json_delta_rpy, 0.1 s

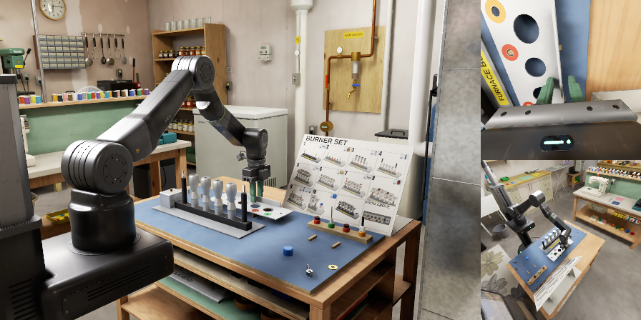R 715 89 49, 0 0 -100, 100 1 0, 28. Base. Camera -365 -853 524, 71 67 -22, 68 -73 -2

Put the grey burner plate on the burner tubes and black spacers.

{"arm": {"grip": 0.00}}
